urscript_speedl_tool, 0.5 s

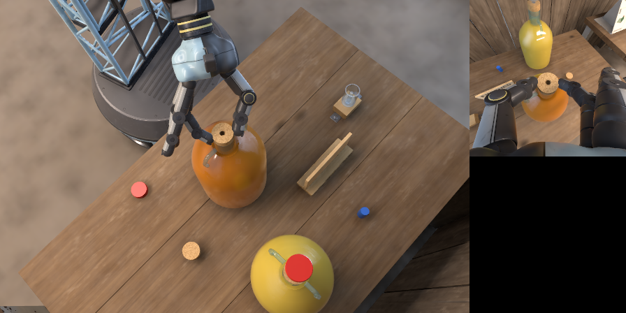R -79 753 310, 18 63 -76, -96 -3 -26, 34, tips 0 -29 176, 30 106 172, 0 28 178, -30 95 176. Camera 1758, -7 94 32, 100 7 0

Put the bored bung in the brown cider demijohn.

speedl(in_tool([-0.001, 0.001, 0.001, 0.00, 0.00, 0.00]), a=5)
rq_move(191)
set_thumb([0.000, -0.039, 0.009])
set_index([0.000, -0.006, 0.005])
set_middle([0.000, 0.054, 0.017])
set_ring([0.000, 0.000, 0.000])
